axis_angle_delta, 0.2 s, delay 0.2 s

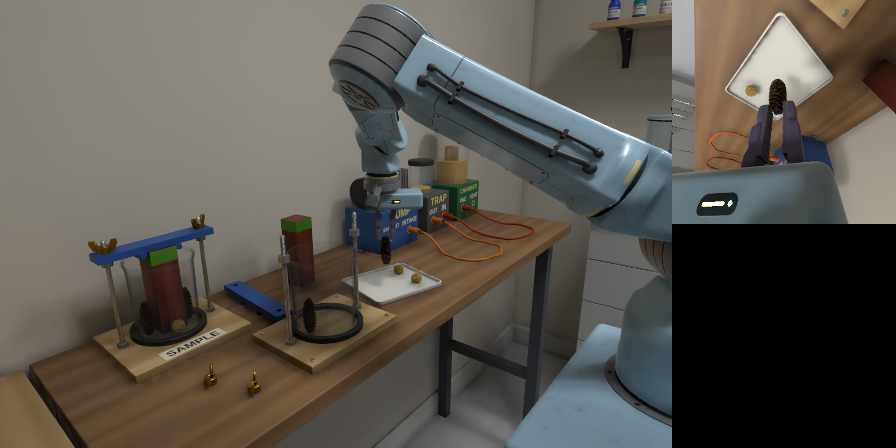R 577 -96 129, 1 0 -100, 75 66 1, 13. Base. Camera 32 588 406, 67 -68 -28, -72 -69 -4

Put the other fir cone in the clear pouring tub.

position: 0.2 -1.2 9.9; rotation: -0.03 0.01 -1.00 32.2; gripper: 1.0
base: 0.0 0.0 0.0
